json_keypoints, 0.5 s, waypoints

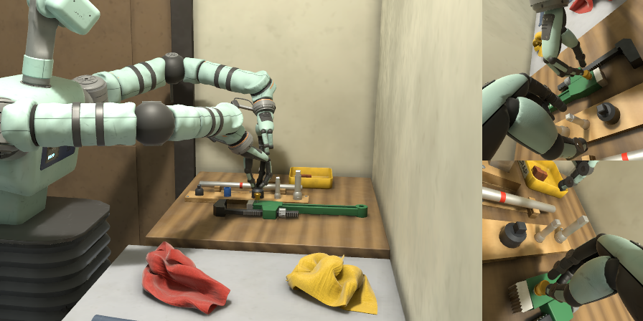R 564 186 76, 0 0 -100, 81 58 0, 4, tips 13 31 104, 20 47 106, 5 48 105. L 569 317 130, 0 0 -100, -35 94 0, 26, tips 12 -13 104, 13 -66 106, 5 -37 62. Base. Camera 730 -1292 496, -14 96 -23, 99 14 0
{"right": {"points": [563.3, 185.9, 195.5, 554.0, 178.9, 75.5, 573.6, 192.9, 75.6], "thumb": [13.1, 30.9, 104.5], "index": [20.4, 46.9, 105.9], "middle": [5.4, 48.2, 105.4]}, "left": {"points": [568.8, 317.0, 249.9, 561.2, 338.4, 129.8, 577.4, 294.9, 130.0], "thumb": [12.3, -12.6, 104.2], "index": [12.6, -66.3, 105.6], "middle": [5.2, -36.9, 62.2]}, "base": [0.0, 0.0, 0.000]}

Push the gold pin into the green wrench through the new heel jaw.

{"right": {"points": [564.4, 186.3, 188.2, 556.8, 180.5, 68.2, 573.1, 192.1, 68.2], "thumb": [13.7, 41.5, 102.1], "index": [19.1, 38.0, 103.9], "middle": [5.0, 40.0, 103.5]}, "left": {"points": [569.0, 317.1, 249.7, 561.4, 338.3, 129.6, 577.5, 295.2, 129.8], "thumb": [12.5, -12.7, 104.2], "index": [12.7, -66.3, 105.5], "middle": [5.2, -36.9, 62.3]}, "base": [0.0, 0.2, 0.000]}
